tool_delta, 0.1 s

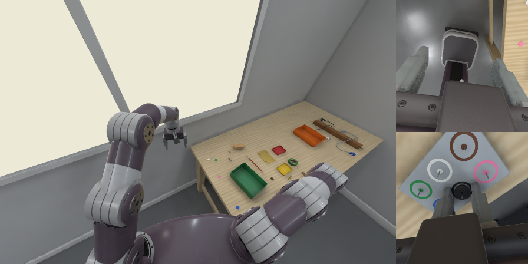R 598 880 293, 0 100 -1, 99 0 -12, 28. L -124 584 475, 0 100 0, 99 0 13, 94. Base. Camera 907, 0 71 71, 100 0 0

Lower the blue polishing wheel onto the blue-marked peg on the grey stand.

R500500495500500500508 L500500500500500500500 B500500500
